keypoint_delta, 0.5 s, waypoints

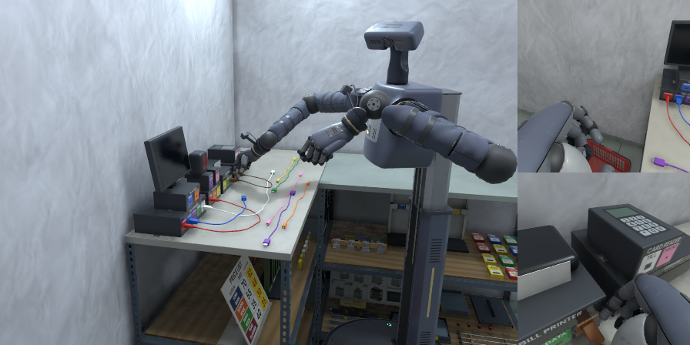R -101 578 1918, -44 88 -19, -41 -1 91, 18, tips 16 23 124, 15 68 125, 6 44 74, -10 40 66, -22 40 59. L 149 326 1200, -20 86 46, 91 0 41, 15, tips 17 -26 106, 17 -68 108, 7 -44 74, -10 -40 66, -21 -39 60. Base. Camera 636, 0 29 96, 100 0 0

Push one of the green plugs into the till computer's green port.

R543497515536498466506498456t500500500i500503501m500500499r500500500l500500500 L500500499t500500500i500500500m500500500r500500500l500500500
